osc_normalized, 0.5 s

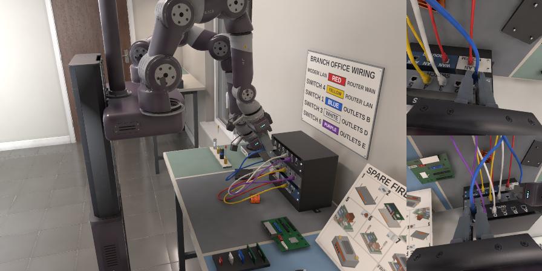R 426 -148 263, 42 0 -91, 0 100 0, 12. L 504 15 129, 54 -7 -84, 13 99 0, 12. Base. Camera -53 -1114 735, 23 90 -38, 97 -26 -2

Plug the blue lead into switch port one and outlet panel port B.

[0.000, 0.000, 0.000, 0.000, 0.000, 0.000, 1.00, 0.019, 0.023, -0.012, 0.000, 0.000, 0.000, 1.00, 0.000, 0.000, 0.000]
